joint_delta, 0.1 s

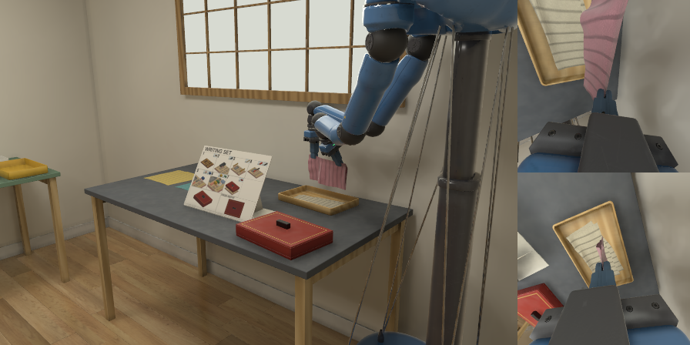R joints 15 25 80 0 -105 9, 567 -349 214, 0 0 -100, -41 -91 0, 2. L joints -46 31 64 28 -85 22, 410 -272 213, -21 -45 -87, -35 -79 50, 2. Torso joints 838. Base. Camera -309 1514 654, 52 -82 -25, -84 -54 -2

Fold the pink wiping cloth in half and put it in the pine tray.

R516525462498516426498 L482527446511575547498 B500500500
